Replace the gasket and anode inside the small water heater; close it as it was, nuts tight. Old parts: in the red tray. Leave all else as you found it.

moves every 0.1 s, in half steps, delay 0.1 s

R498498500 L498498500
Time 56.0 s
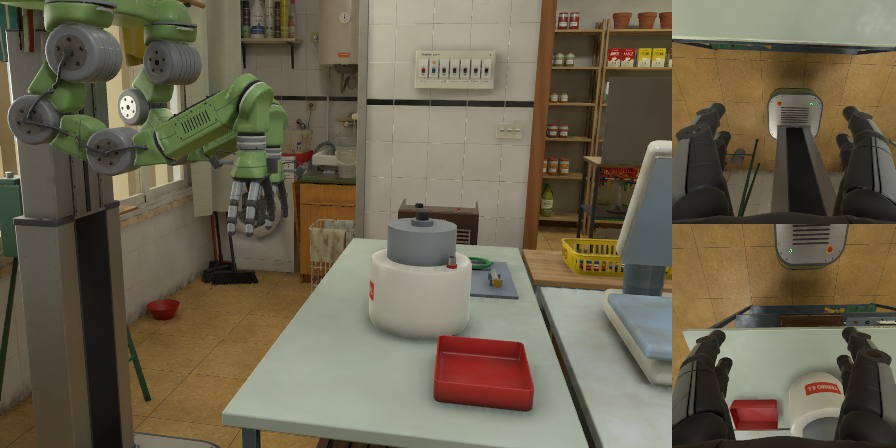C511 R454560559500600500519500598126t518426647i518574647m482574647r482426647e382526569 L455573629500600500481500402126t518574647i518426647m482426647r482574647e391532666

E492508
E473525
R498500502 E456541
E454542
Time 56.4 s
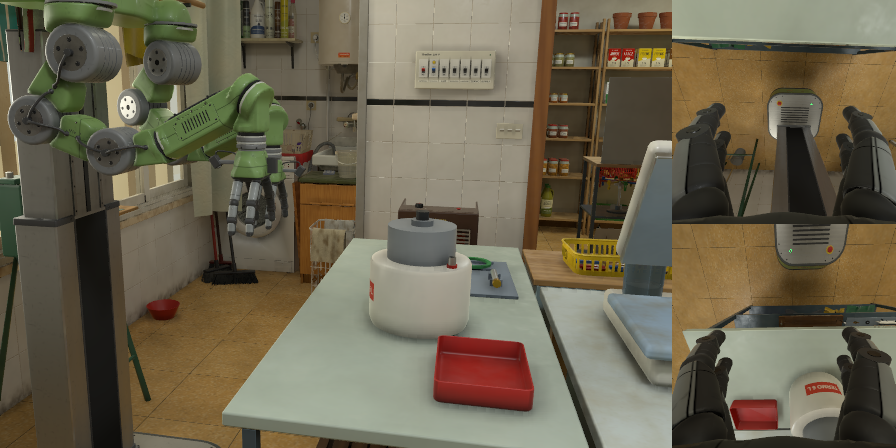C511 R454560559500600500519500598126t518426647i518574647m482574647r482426647e383525569 L455573629500600500481500402126t518574647i518426647m482426647r482574647e391532666

hold
hold
hold
hold
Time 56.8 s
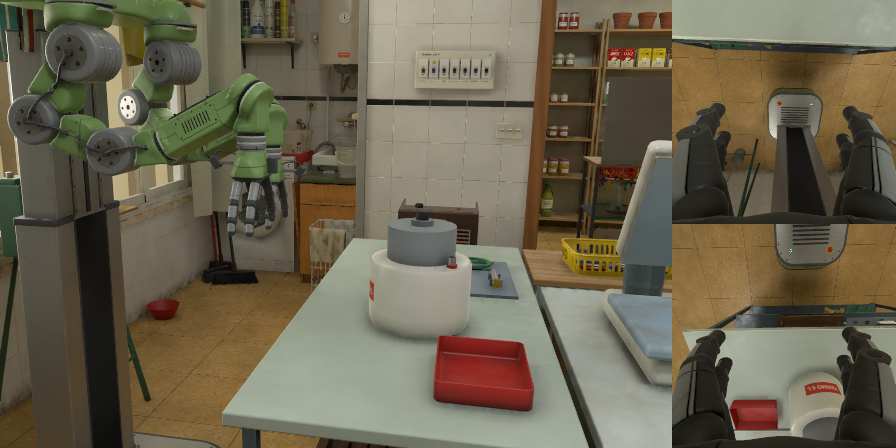C511 R454560559500600500519500598126t518426647i518574647m482574647r482426647e382525569 L455573629500600500481500402126t518574647i518426647m482426647r482574647e391532666

hold
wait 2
L525492503500492500500
L552484506500482500500
L574476516500472500500
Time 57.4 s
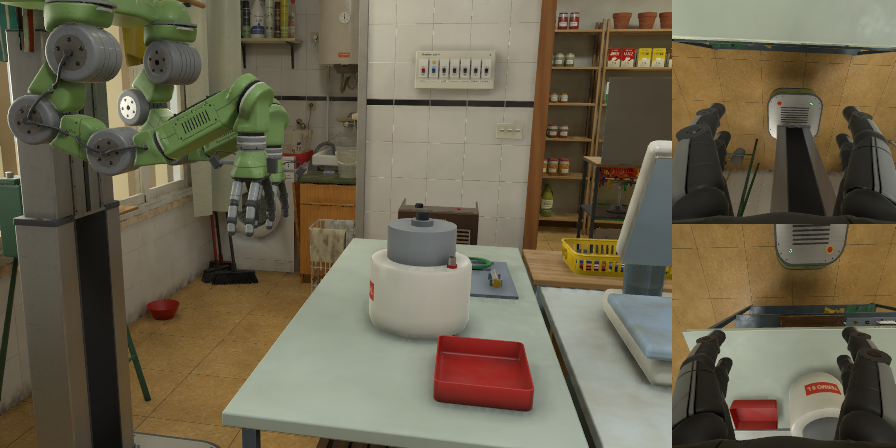C511 R454560559500600500519500598126t518426647i518574647m482574647r482426647e382525569 L457572629500600500483500401126t518574647i518426647m482426647r482574647e393532665

L587472526500466498500
L599466540500460498500
L606462551500456498500
L594460565500454498500
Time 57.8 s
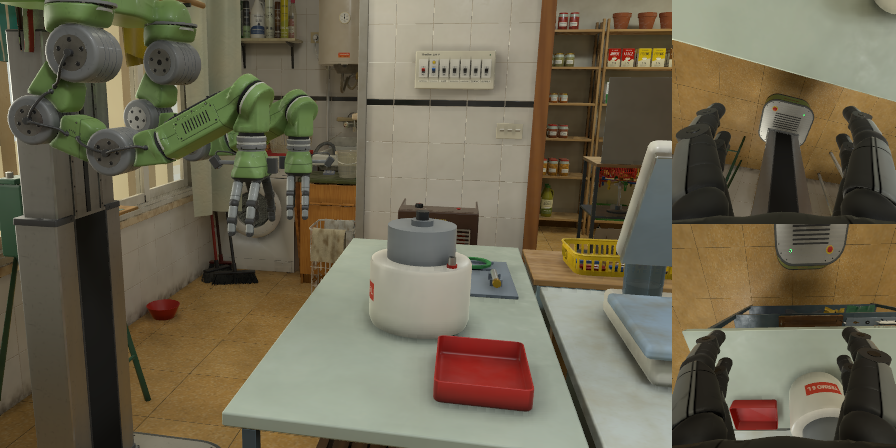C511 R454560559500600500519500598126t518426647i518574647m482574647r482426647e382526569 L476567634499600500507500400126t518574647i518426647m482426647r482574647e407528660

L578462577502454498500
R496498501 L569462584502454498500
L564460589502456498500
L554462598502456498500e548466529
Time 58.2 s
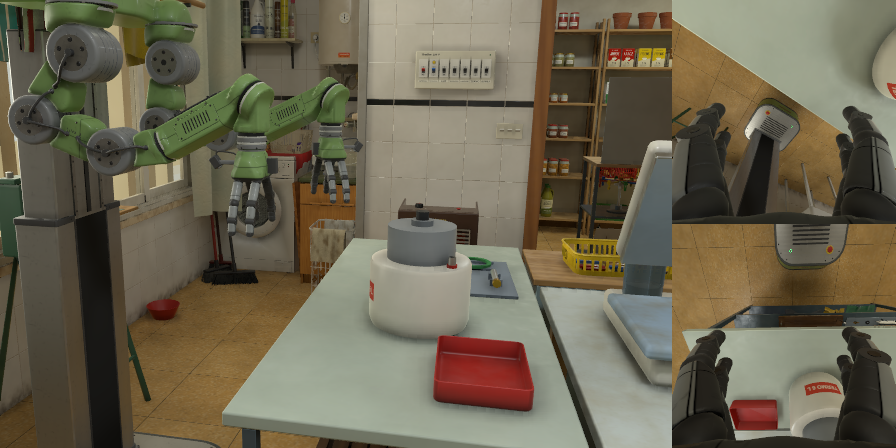C511 R454560559500600500519500598126t518426647i518574647m482574647r482426647e382525569 L495559650499600500540500408126t518574647i518426647m482426647r482574647e423521662

L540462602500454498500
L526462605500454498500
L516464605502456498500
L510466596502462500500
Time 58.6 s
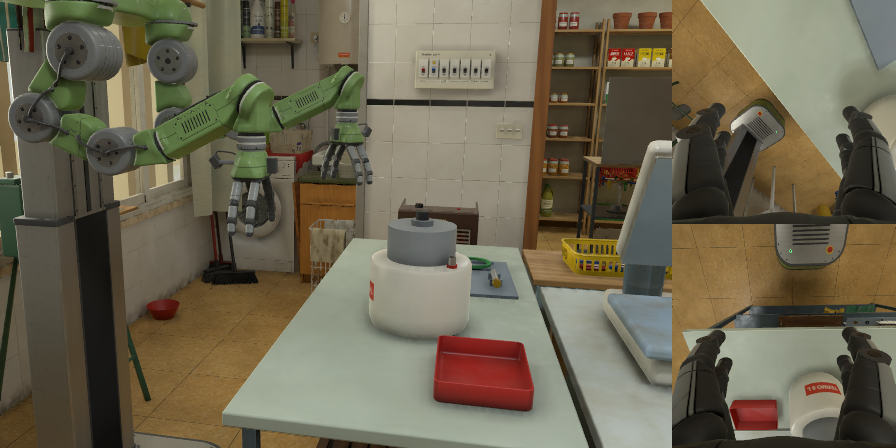C511 R454560559500600500519500598126t518426647i518574647m482574647r482426647e382525569 L504551671500600499568500427126t518574647i518426647m482426647r482574647e431514669

L504470585502466500500
L500476565502474500500
L499482547502480500500
L499490525
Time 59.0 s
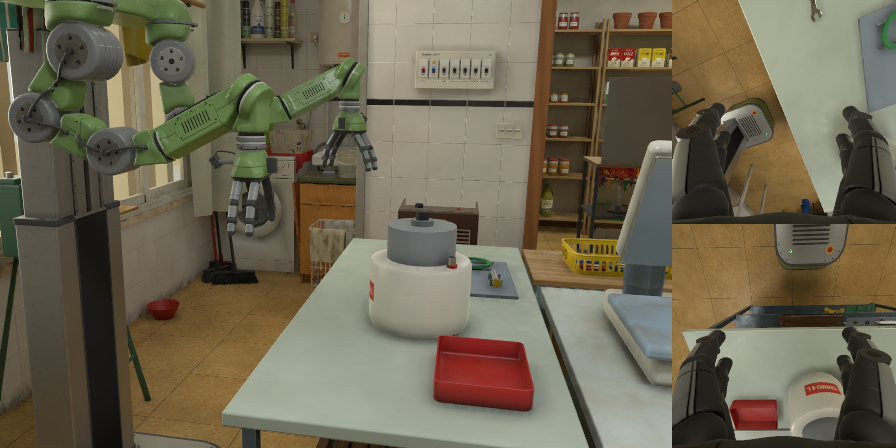C511 R454560559500600500519500598126t518426647i518574647m482574647r482426647e382525569 L506545691500600500585500448126t518574647i518426647m482426647r482574647e435508678

hold
L498498498
hold
hold
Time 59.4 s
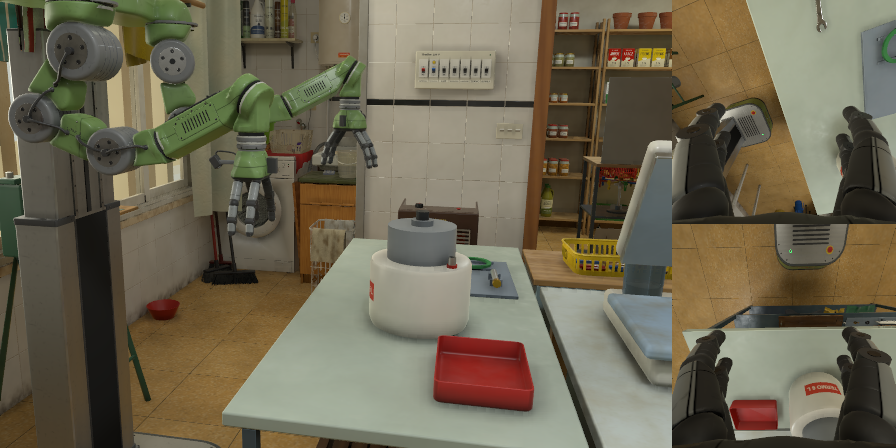C511 R454560559500600500519500598126t518426647i518574647m482574647r482426647e382525569 L506544693500600500587500450126t518574647i518426647m482426647r482574647e435508678

hold
L496498499
hold
L495496497
hold
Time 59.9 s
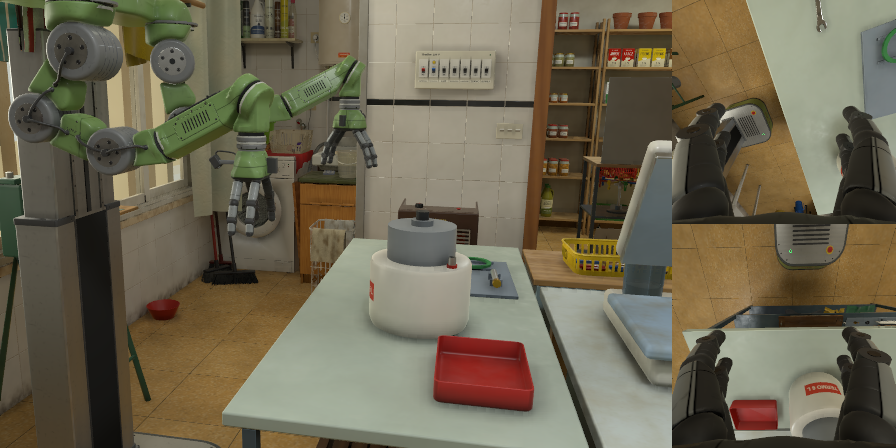C511 R454560559500600500519500598126t518426647i518574647m482574647r482426647e382525569 L506544693500600500587500450126t518574647i518426647m482426647r482574647e435508678

hold
hold
L498500500 B500498503
B501492512
B502483526
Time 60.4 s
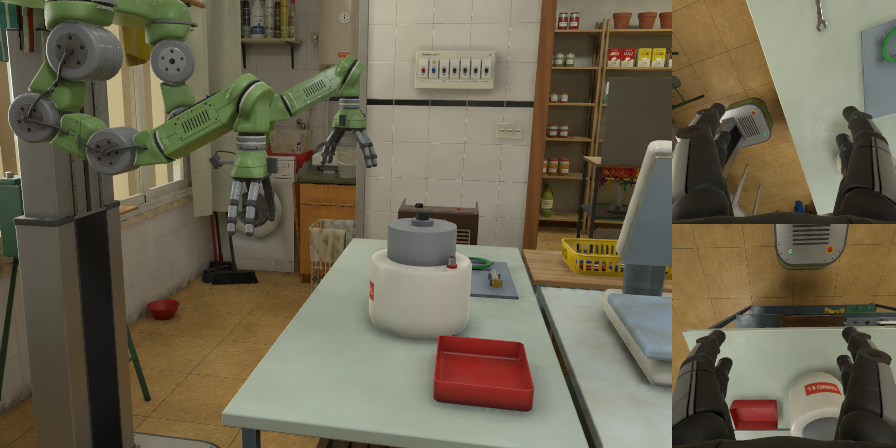C511 R454560559500600500519500598126t518426647i518574647m482574647r482426647e383525568 L506544693500600500587500451126t518574647i518426647m482426647r482574647e434508678

B503474540
B504467551
B506461561
B507455569
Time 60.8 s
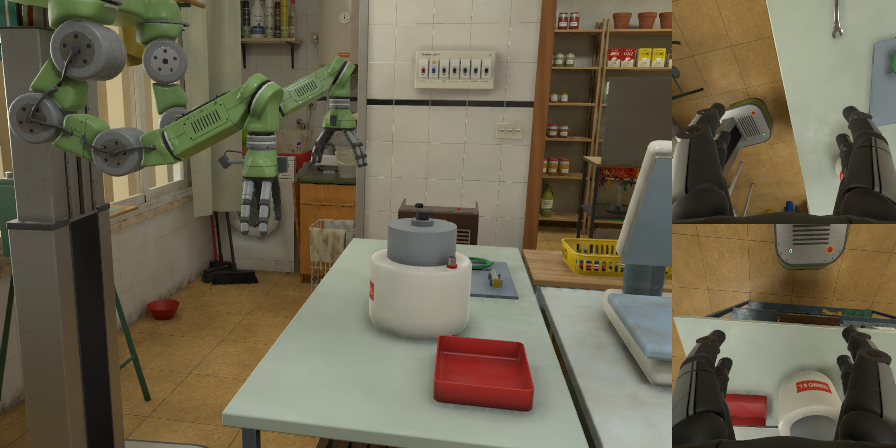C511 R461560560500600500506500600126t518426647i518574647m482574647r482426647e390525559 L495544700500600500593500462126t518574647i518426647m482426647r482574647e425508674

B507452573
B507451576
B508452576
B508454572
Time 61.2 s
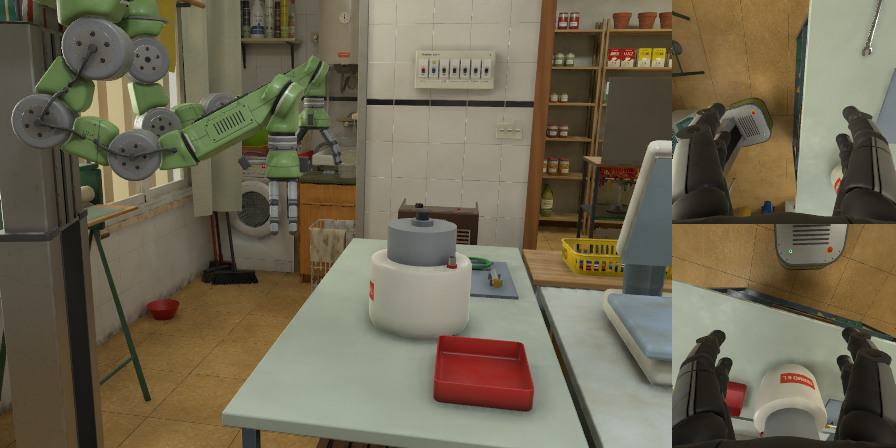C511 R472560563500600500484500599126t518426647i518574647m482574647r482426647e404525546 L475544707500600500599500483126t518574647i518426647m482426647r482574647e412508667

B507457567
B505463558
B504469548
B503477536
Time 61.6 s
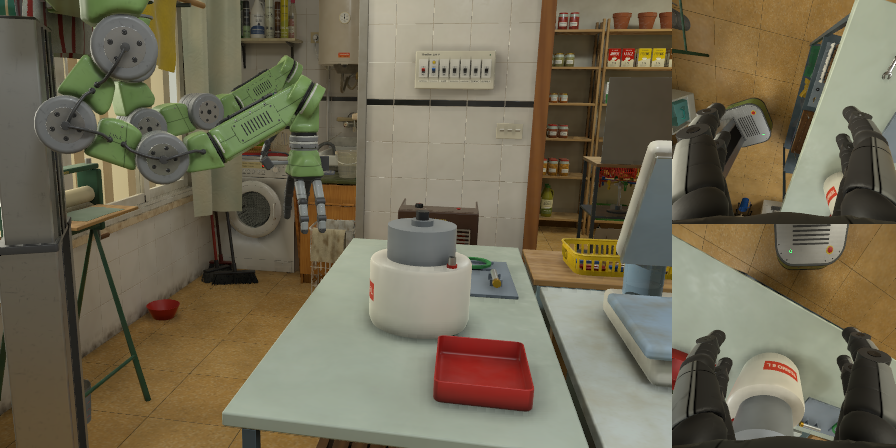C511 R482561568500600500466500594126t518426647i518574647m482574647r482426647e416525539 L457544709500600500600500502126t518574647i518426647m482426647r482574647e403508659

B502485524
B500494511
B497496508
B494490517
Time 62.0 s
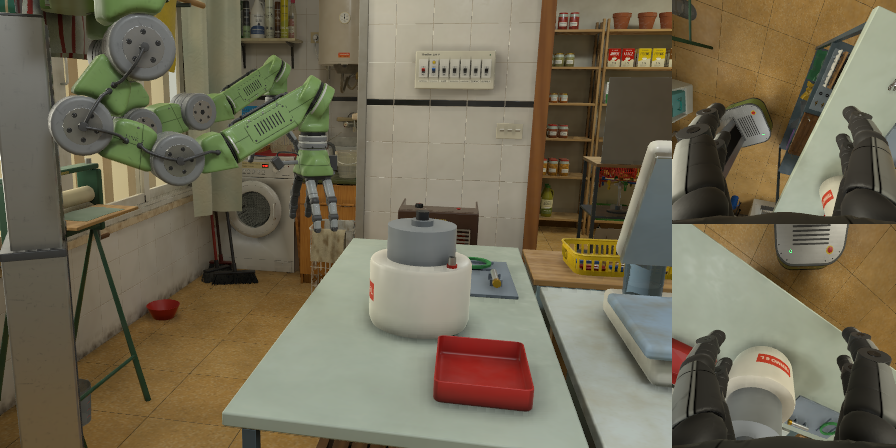C511 R484561570500600500460500592126t518426647i518574647m482574647r482426647e419525537 L451544709500600500600500509126t518574647i518426647m482426647r482574647e400508657

B490481532
B486473546
B482467556
B480461565
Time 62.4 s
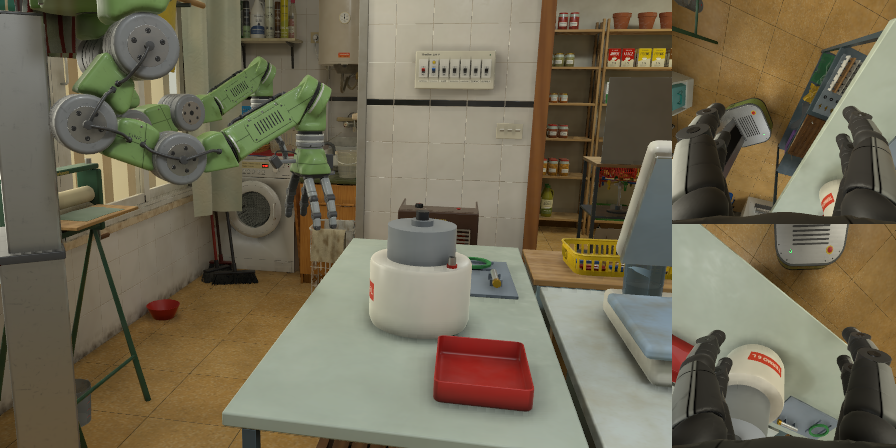C511 R482560574500600499452501588126t518426647i518574647m482574647r482426647e421525534 L438544710500600500599500517126t518574647i518426647m482426647r482574647e392508651

B479457571
B479455575
L502500501500498500500 B478455577
B479456576
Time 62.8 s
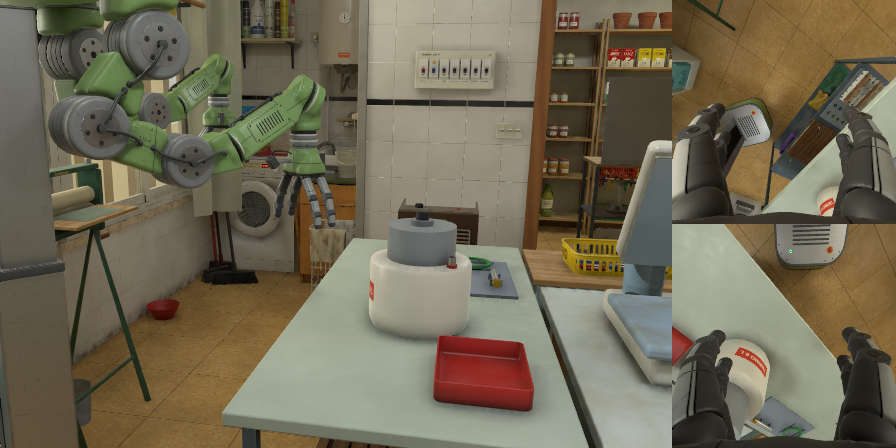C511 R478560576500600500433500574126t518426647i518574647m482574647r482426647e429525524 L403544698500600500592500539126t518574647i518426647m482426647r482574647e371508630

B480458571
B481462564
B483468555
B486474545
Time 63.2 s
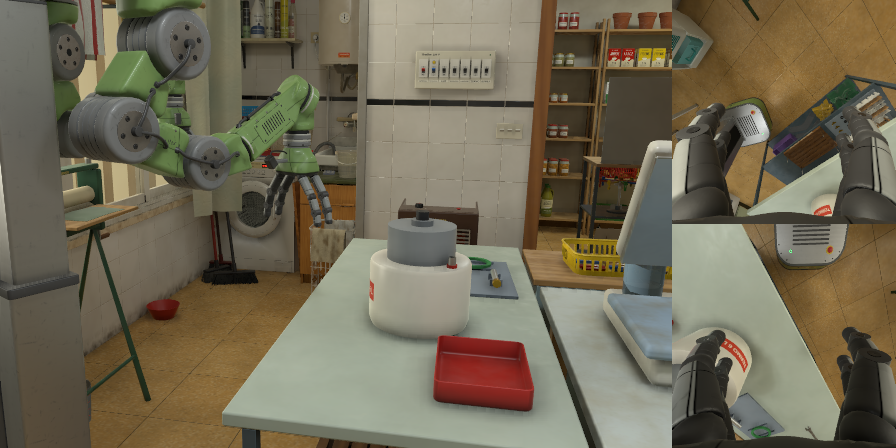C511 R475560579500600500421500561126t518426647i518574647m482574647r482426647e435525519 L379543685500600500583500556126t518574647i518426647m482426647r482574647e361508615

L497502502 B490482532
B495490518
hold
hold
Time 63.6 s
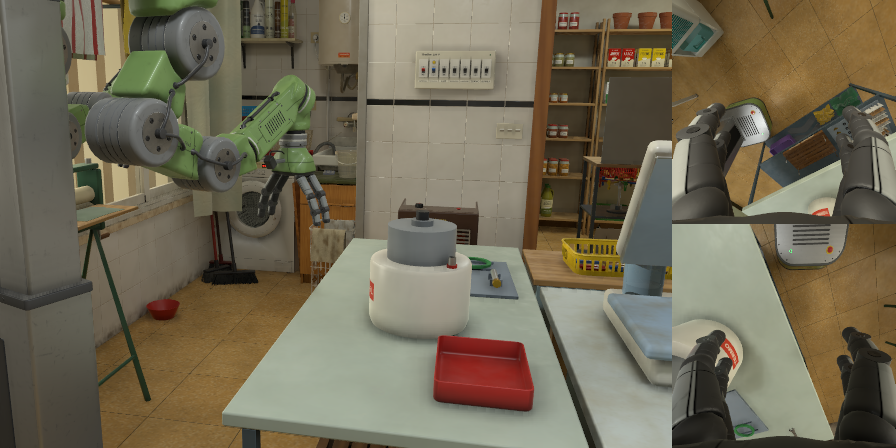C511 R473560579500600500415500552126t518426647i518574647m482574647r482426647e439525517 L366543675500600501576500564126t518574647i518426647m482426647r482574647e355508604

hold
hold
hold
hold
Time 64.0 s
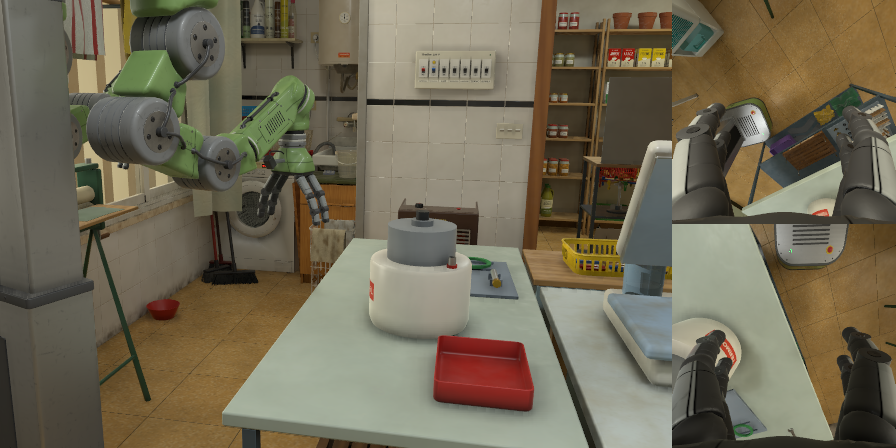C511 R473560581500600500415500552126t518426647i518574647m482574647r482426647e439525517 L366544676500600500576500564126t518574647i518426647m482426647r482574647e355508604

hold
hold
hold
hold
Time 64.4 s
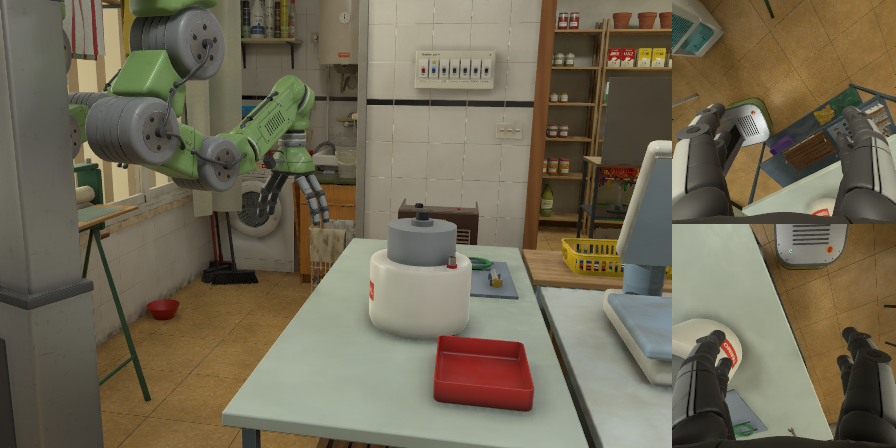C511 R473560580500600500415500552126t518426647i518574647m482574647r482426647e439525517 L366544676500600500576500564126t518574647i518426647m482426647r482574647e355508604

E495500
E474500
E441500
E408500
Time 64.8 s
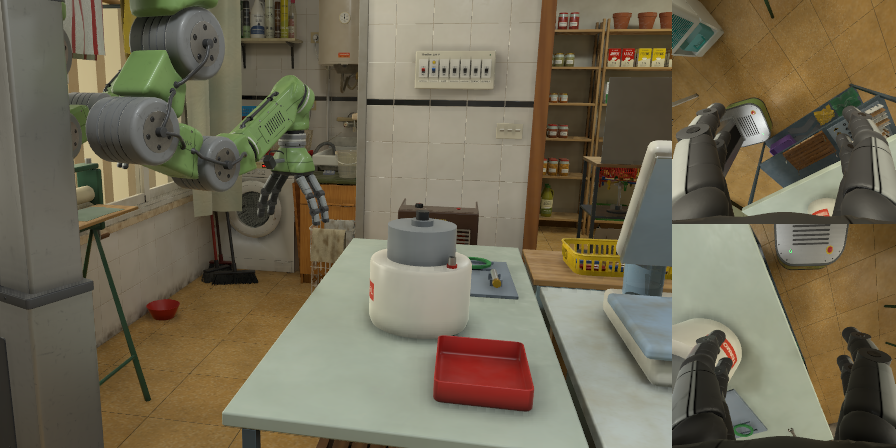C511 R473560580500600500415500552126t518426647i518574647m482574647r482426647e439525517 L366544676500600500576500564126t518574647i518426647m482426647r482574647e355508604

E387500
E384500
E401500
E434500
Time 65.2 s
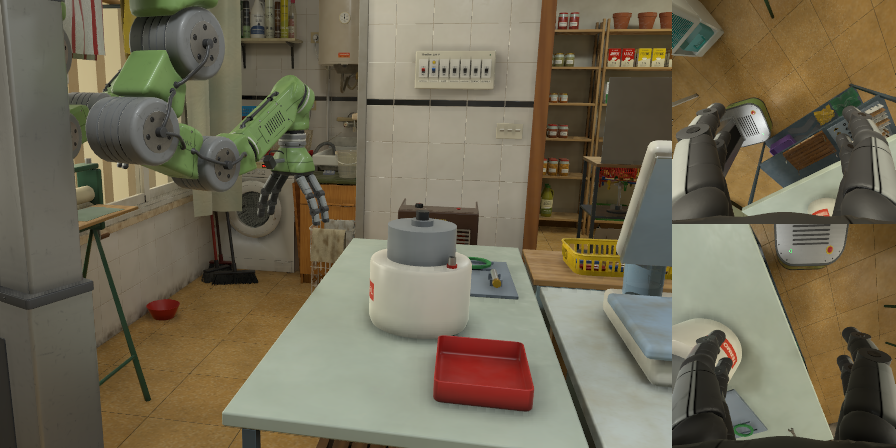C511 R473560580500600500415500552126t518426647i518574647m482574647r482426647e439525517 L366544676500600500576500564126t518574647i518426647m482426647r482574647e355508604

hold
hold
hold
hold
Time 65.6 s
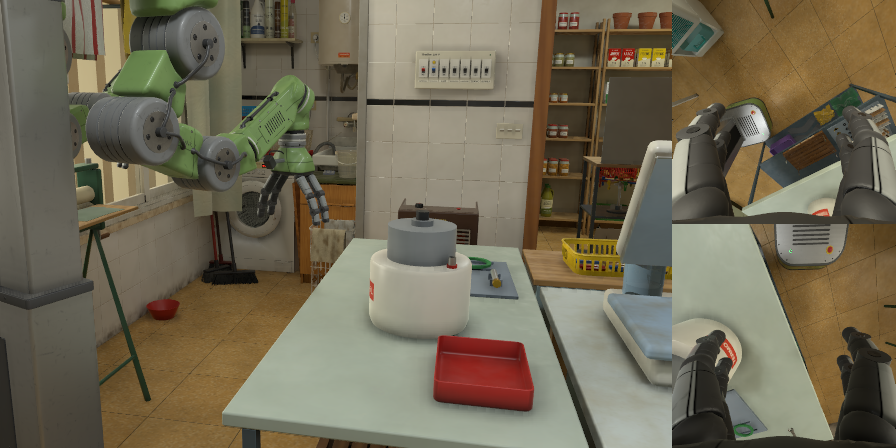C511 R473560580500600500415500552126t518426647i518574647m482574647r482426647e439525517 L366544676500600500576500564126t518574647i518426647m482426647r482574647e355508604

hold
hold
R539492539500504500500t500502500i500499500m500499500r500501500
R579482577500510500500t500507500i500493500m500493500r500507500
R604472577500514500500t500512500i500488500m500488500r500512500
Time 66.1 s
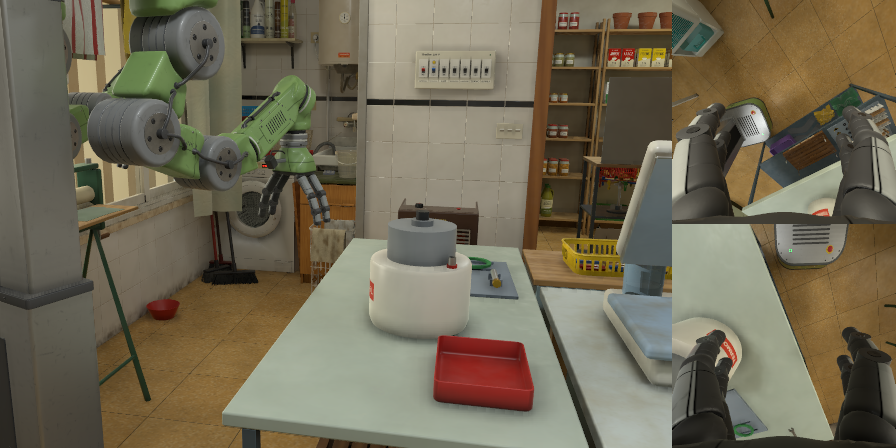C511 R476560583500600500415500553126t518427647i518573647m482573647r482427647e441525520 L366543676500600500576500564126t518574647i518426647m482426647r482574647e355508604

R610466556503516499500t500511500i500489500m500489500r500511500
R610460526503520499500t500509499i500490499m500490499r500510499
R606456499503522499500t500506500i500489500m500489500r500511500
R601458478503522499500t500504500i500489500m500489500r500511500
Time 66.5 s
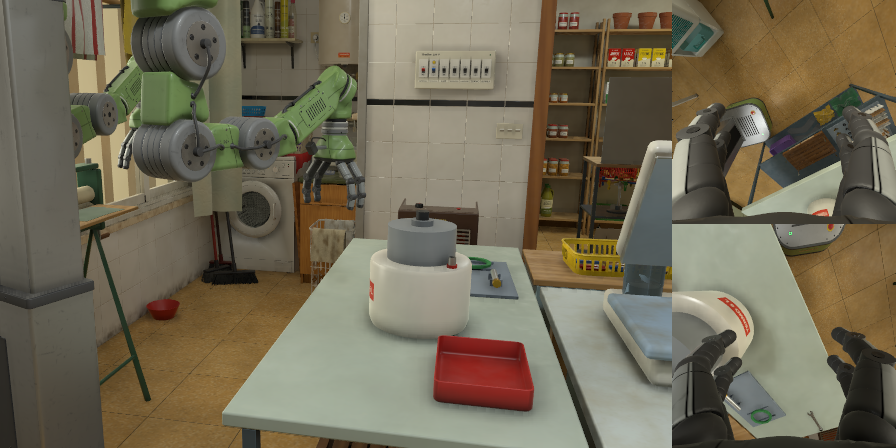C511 R501553596499600499424500565101t518441647i518559647m482559647r482441647e459514538 L366544676500600500576500564126t518574647i518426647m482426647r482574647e355508604

R598460469501522496500t500505500i500488500m500488500r500512500
R599468461501522496500t500507500i500489500m500489500r500511500
R600474457501522498500t500508500i500489500m500489500r500511500
R600478453500524500500t500508500i500488500m500488500r500512500
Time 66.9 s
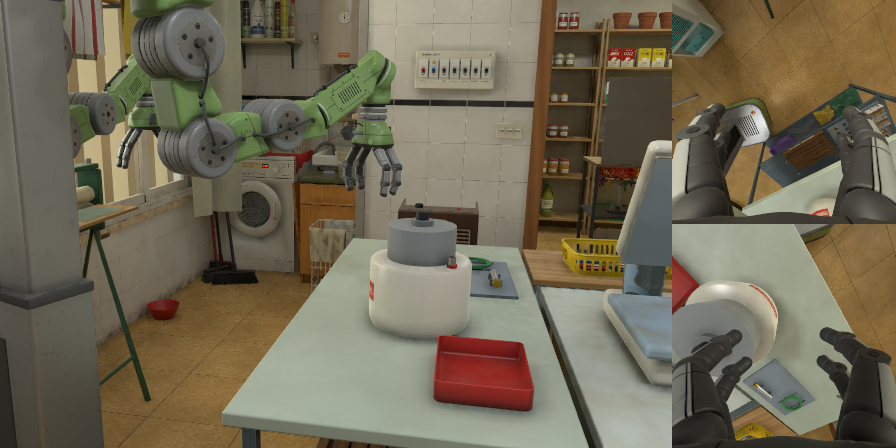C511 R519546591500600500433500575084t518447647i518547647m482547647r482453647e468509540 L366543676500600500576500564126t518574647i518426647m482426647r482574647e355508604

R595482447501524498500t500509500i500488500m500488500r500512500
R585484445501520498500t500509500i500489500m500489500r500511500
R574486448501518498500t500509500i500495500m500495500r500505500
R556488456501514498500t500511500i500496500m500496500r500504500
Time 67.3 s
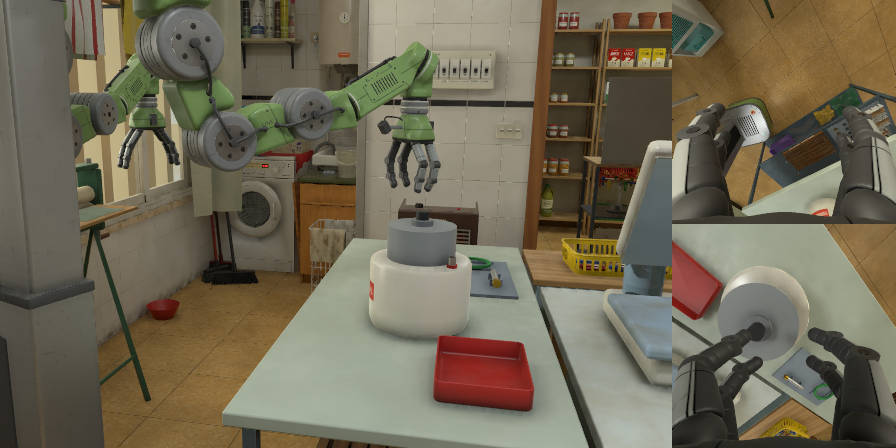C511 R540542581499600500446499584060t518457647i518533647m482533647r482467647e480504538 L366544676500600500576500564126t518574647i518426647m482426647r482574647e355508604

R539490467501510498500t500501500
R519494481t500511498i500480495m500480495r500520495
Rt500503500i500499500m500499500r500501500
R498498499t500505500
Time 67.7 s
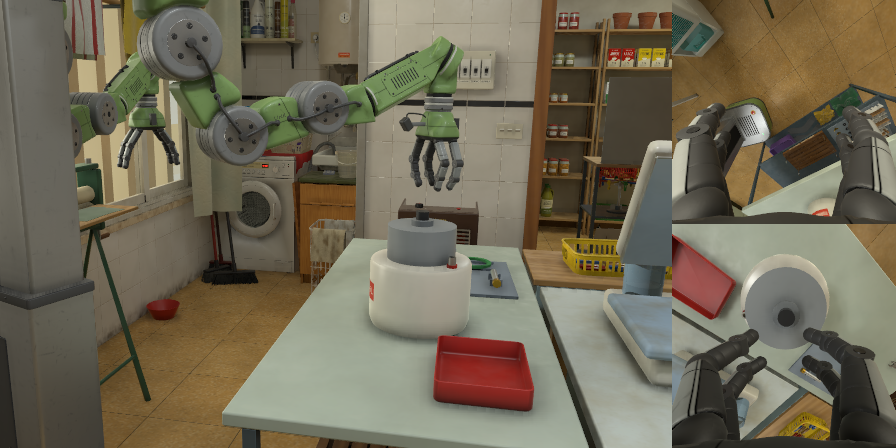C511 R549540574499600500453499588038t518468646i518522645m482522645r482478645e486501536 L366544676500600500576500564126t518574647i518426647m482426647r482574647e355508604

Rt500501501e494480498
Re494482498
hold
hold
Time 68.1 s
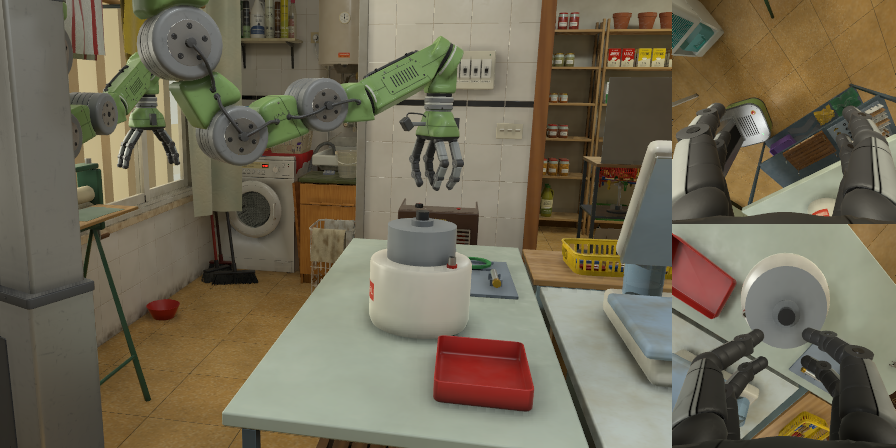C511 R549540574500600500453500588042t518471647i518529647m482529647r482471647e486499536 L366544676500600500576500564126t518574647i518426647m482426647r482574647e355508604

hold
hold
R497498497
hold
hold
R497498497
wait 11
R491516501 Lt500494500i500506500m500506500r500494500
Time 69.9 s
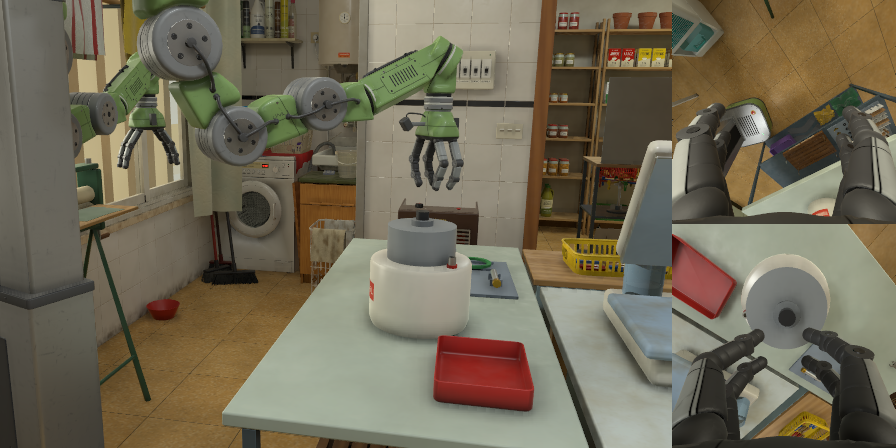C511 R549540574500600500453500588042t518471647i518529647m482529647r482471647e485499536 L366544676500600500576500564126t518574647i518426647m482426647r482574647e355508604

R486534504500502500500 Lt500489500i500511500m500511500r500489500
R489546502 Lt500488500i500512500m500512500r500488500
R496546501 Lt500491500i500511500m500511500r500489500
R498542499 Lt500494500i500511500m500511500r500489500
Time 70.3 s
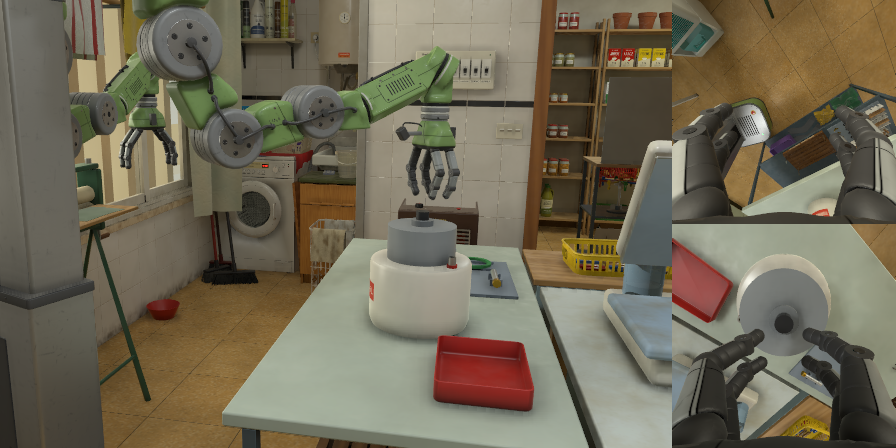C511 R548548575500600500454500589042t518471647i518529647m482529647r482471647e484506535 L366544676500600500576500564109t518562647i518438647m482438647r482562647e355508604

R498536499501500498500 Lt500495500i500511500m500511500r500489500
R497532497 Lt500495500i500511500m500511500r500489500
R497524497 Lt500493500i500511499m500511499r500489499
R498512499 Lt500492500i500511494m500511494r500489494
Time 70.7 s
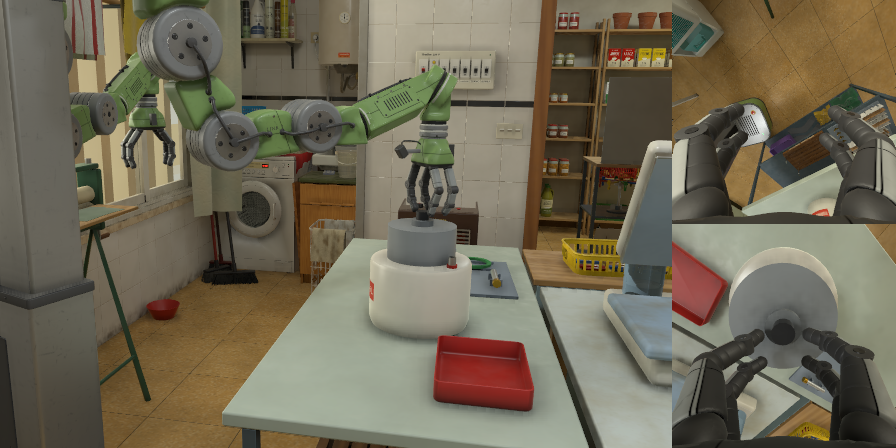C511 R548555575500600500454500589042t518471647i518529647m482529647r482471647e483510535 L366544676500600500576500564091t518556647i518449647m482449647r482551647e355508604

R498504499 Lt500492499i500512489m500512489r500488489
Lt500492498i500513485m500513485r500487485
Lt500491495i500511489m500511489r500489489
Lt500491492i500511494m500511494r500489494
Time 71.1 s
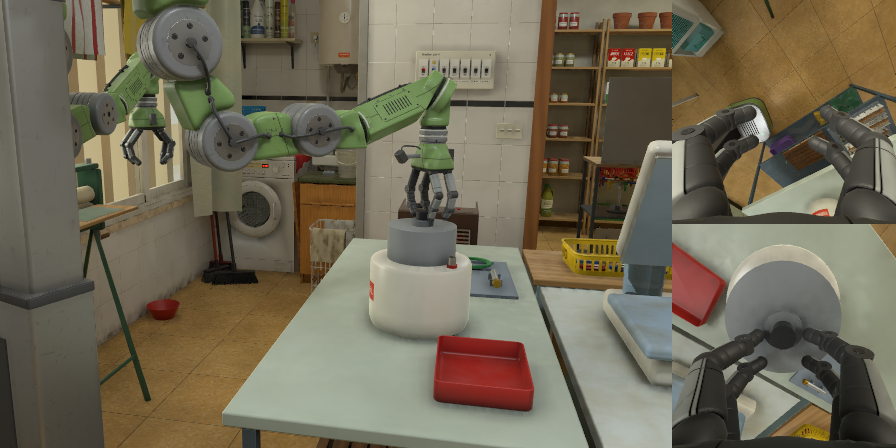C511 R548557575500600500454500589042t518471647i518529647m482529647r482471647e483511535 L366544676500600500576500564062t518545646i518467634m482467634r482533634e355508604

Lt500490488i500508498m500508498r500492498
Lt500489488i500504499m500504499r500496499
L496498499t500490492i500503500m500503500r500497500
Lt500492496
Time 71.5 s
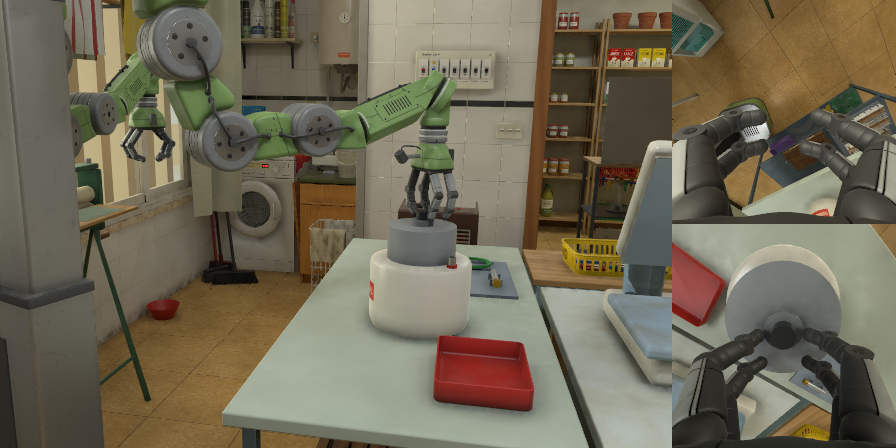C511 R548557575500600500454500589042t518471647i518529647m482529647r482471647e483511535 L366544676500600500576500564042t518533634i518475631m482475631r482525631e355508604

Lt500503502i500501500m500501500r500499500
Lt500496498i500510496m500510496r500490496
Lt500497500i500501500m500501500r500499500
Rt500505500i500495500m500495500r500505500 Lt500493497i500505498m500505498r500495498
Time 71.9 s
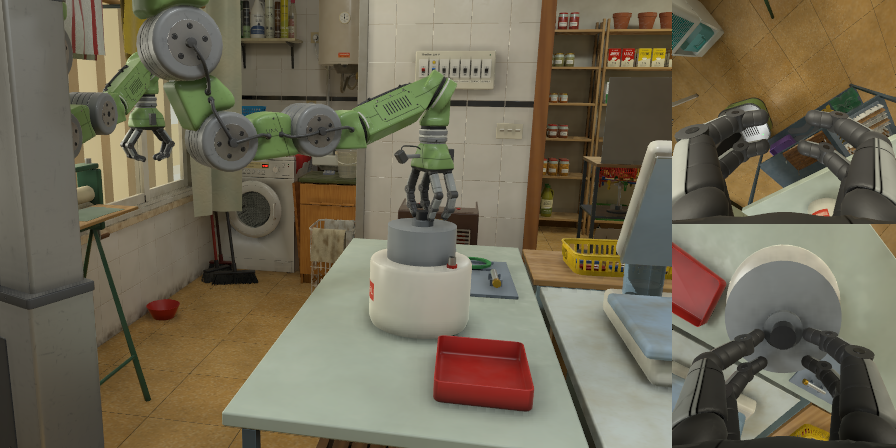C511 R548557575500600500454500589042t518471647i518529647m482529647r482471647e483511535 L366543676500600500576500564031t518527631i518480629m482480629r482520629e355508604

Lt500497501i500496502m500496502r500504502
Rt500506500i500494500m500494500r500506500
Rt500506500i500494500m500494500r500506500 Lt500500501
Rt500505500i500494500m500494500r500506500
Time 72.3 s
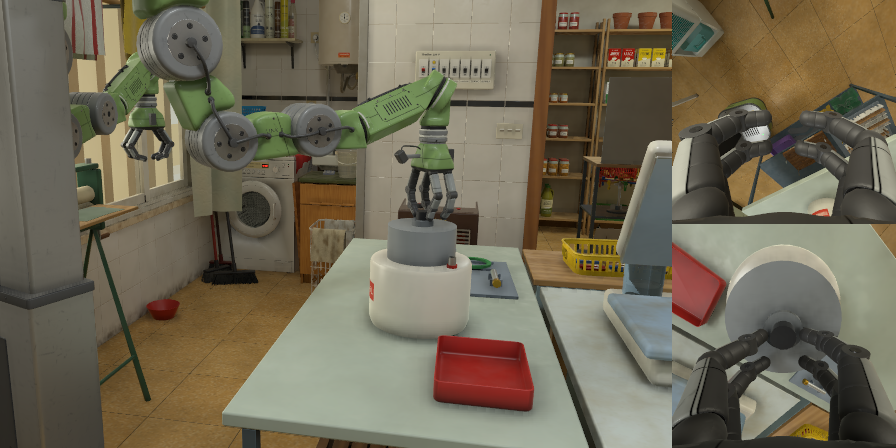C511 R548557575500600500454500589031t518477647i518524647m482524647r482476647e483511535 L366543676500600500576500564028t518523631i518478630m482478630r482522630e355508604

Rt500506500i500494500m500494500r500506500 Li500499500m500499500r500501500
Rt500501500i500494500m500494500r500506500
Ri500499500m500494500r500506500
Rt500500499m500494500r500506500
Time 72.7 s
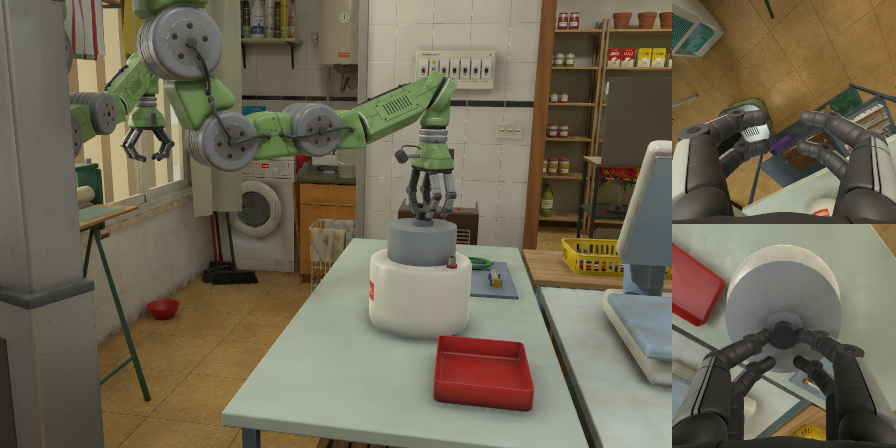C511 R548557575500600500454500589024t518479647i518520648m482517647r482483647e483511535 L366543676500600500576500564030t518523631i518477631m482477631r482523631e355508604

Ri500500499m500494500r500506500 L499500497
Rm500494499r500506499
Rm500494500r500506500
Rm500495500r500505500
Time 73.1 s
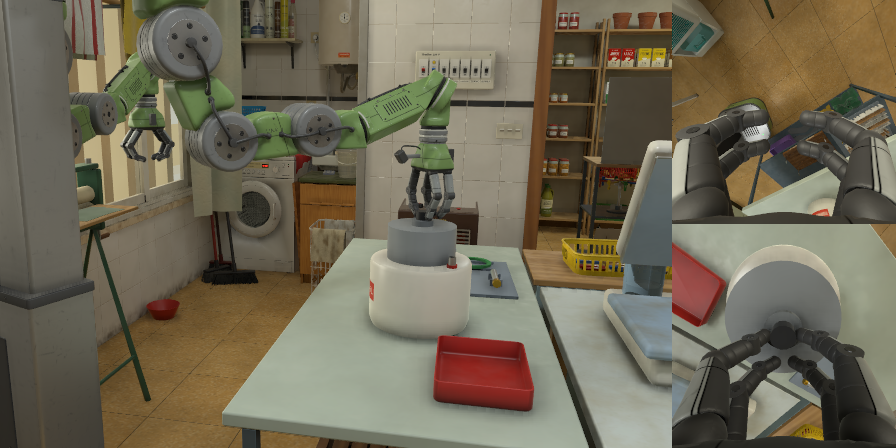C511 R548557575500600500454500589025t518479647i518520647m482510647r482490647e483511535 L366544676500600500576500564030t518523631i518477631m482477631r482523631e355508604

Rm500495500r500505500
Rt500509497i500487496m500489495r500511495
Rt500525489i500465482m500469479r500531479
Rt500538477i500450463m500455458r500545458
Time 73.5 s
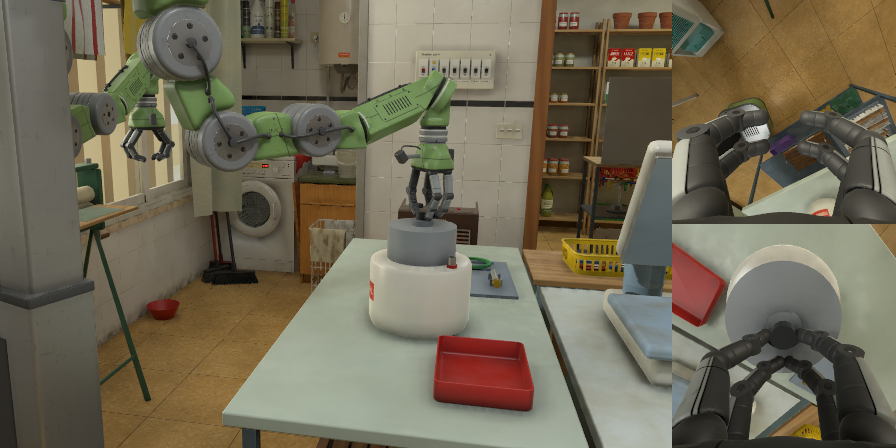C511 R548557575500600500454500589023t518480646i518519646m482506646r482494646e483511535 L366544676500600500576500564030t518523631i518477631m482477631r482523631e355508604

Rt500540474i500448458m500453453r500547453
R497490497t500540474i500448458m500453454r500547454
R496478499
R496462499
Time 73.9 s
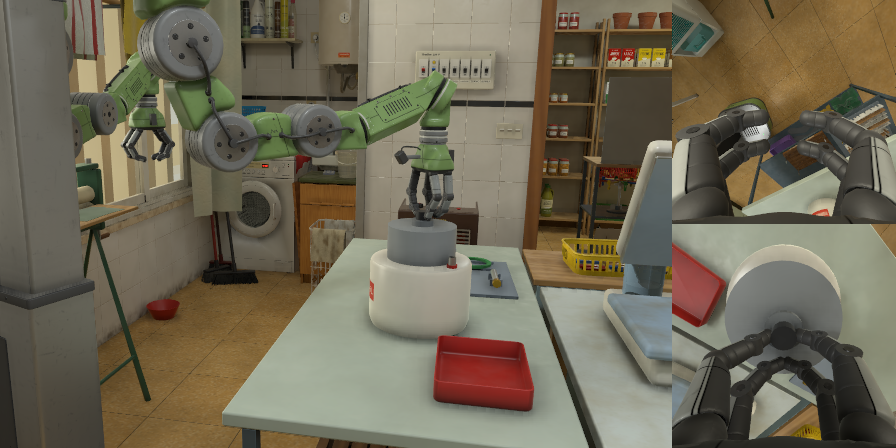C511 R548557575500600500454500589019t519482645i518518646m482504645r482496645e483511535 L366544676500600500576500564030t518523631i518477631m482477631r482523631e355508604

R496446499
R496458482499502502500
R502470458499508502500
R504486429500514500500
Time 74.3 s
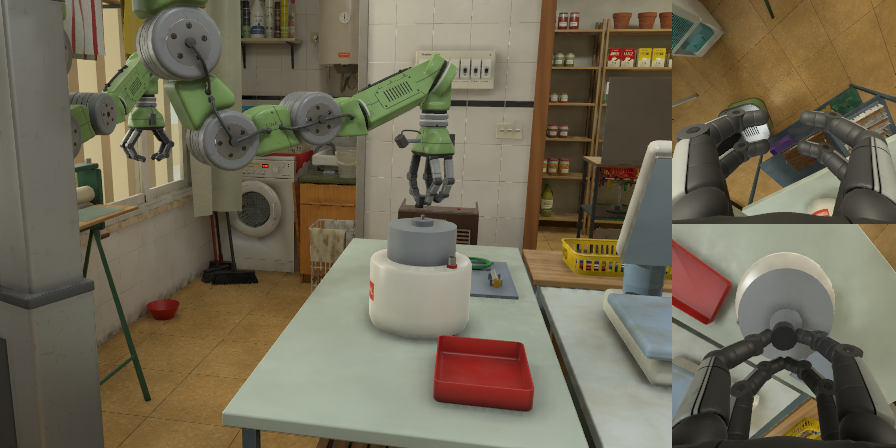C511 R548547571500600500456500590019t519483645i518518646m482504645r482496645e483505533 L366544676500600500576500564030t518523631i518477631m482477631r482523631e355508604

R502500405500518500500
R499506389500520500500e479504446 Le501502503
R494506385499522502500
R484514388497524501500
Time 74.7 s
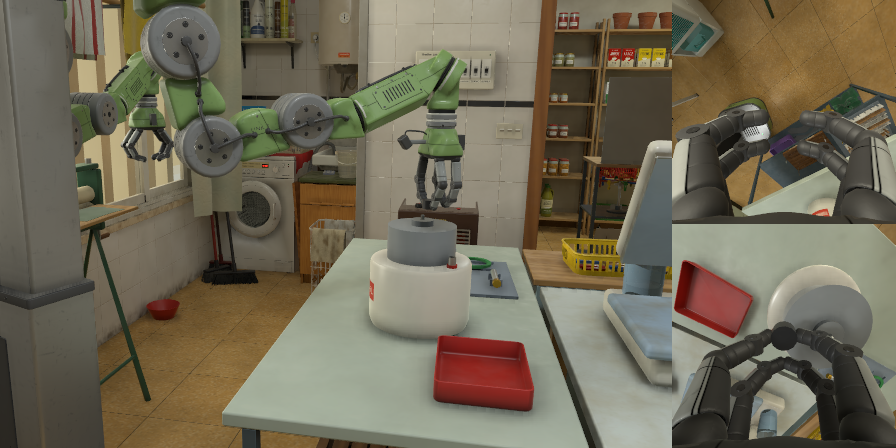C511 R548548549500600501470499595019t519483645i518518646m482504645r482496645e478506522 L366543676500600500576500564030t518523631i518477631m482477631r482523631e355508604

R478530395497522501500
R473550410500518500500
R467574427500516500500e458564468 Le501498503
R464594445498512499500
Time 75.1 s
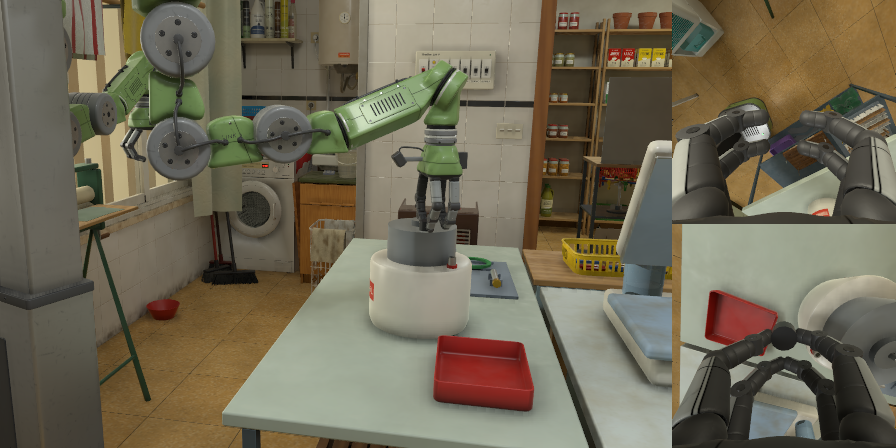C511 R543559530501600501484499599019t519483645i518518646m482504645r482496645e469516513 L366544676500600500576500564030t518523631i518477631m482477631r482523631e355508604

R470604458497508501500
R477606469499506502500
R480612474500506500500
R481610476501506498500
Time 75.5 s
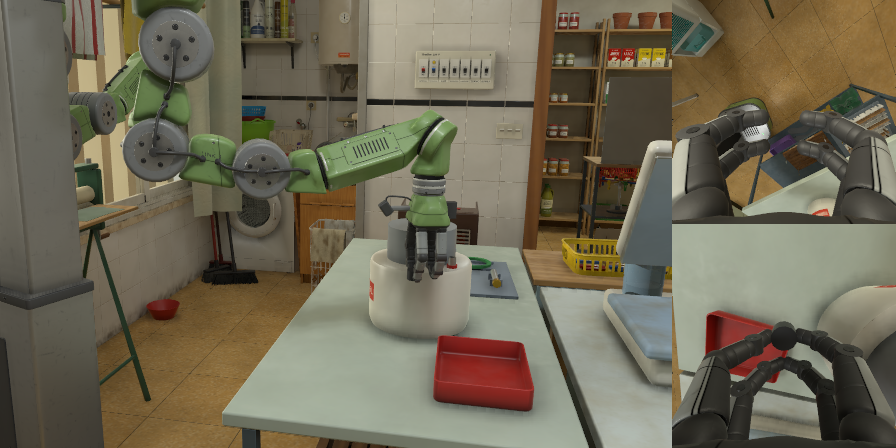C511 R538582522500600500489500599019t519483645i518518646m482504645r482496645e462530509 L366544676500600500576500564030t518523631i518477631m482477631r482523631e355508604

R480608478
R483596481498504499500
R486582485498504499500
R491568490
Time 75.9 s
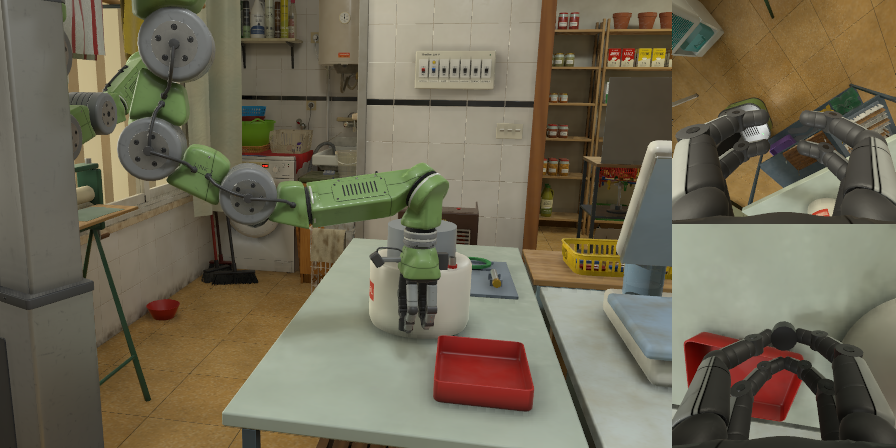C511 R535601519500600500492500600019t519483645i518518646m482504645r482496645e459537508 L366544676500600500576500564030t518523631i518477631m482477631r482523631e355508604

R493558495
R497548497
R499540497
R498526499
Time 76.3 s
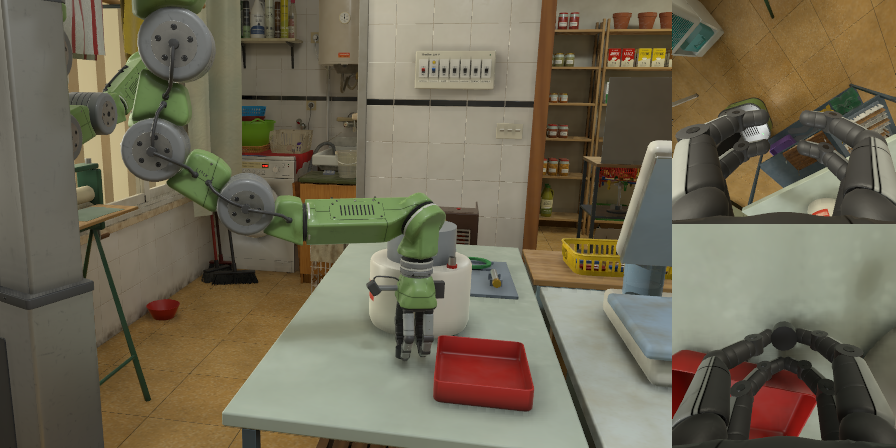C511 R534614518500600500492500600019t519483645i518518646m482504645r482496645e458542508 L366544676500600500576500564030t518523631i518477631m482477631r482523631e355508604

R500510500
hold
hold
hold
Rt500521490i500468484m500471481r500529481
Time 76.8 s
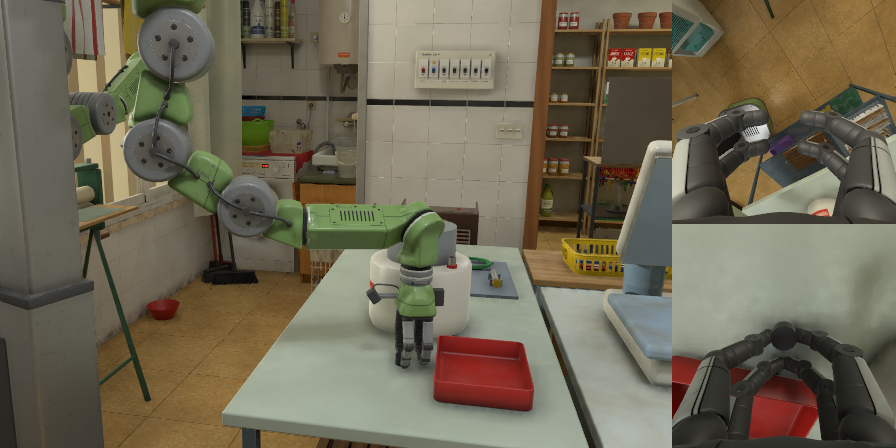C511 R534616518500600500492500600019t519483645i518518646m482504645r482496645e458542508 L366544676500600500576500564030t518523631i518477631m482477631r482523631e355508604

Rt500499500i500499500m500499500r500501500
Ri500501500m500501500r500499500
Rt500499500i500501500m500501500r500499500
Rt500499499i500501499m500501499r500499499
